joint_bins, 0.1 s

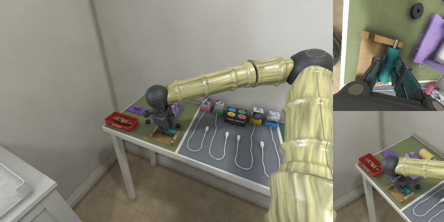R joints 125 54 58 129 87 86 31, 610 -265 31, 22 -27 -94, 60 -73 34, 25. Torso joints 449. Base. Head -25 34. Camera 130 -38 496, 75 -35 -56, -42 -91 0

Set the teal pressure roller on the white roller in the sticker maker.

132 128 130 128 132 130 127 0 128 128 128 128 128 128
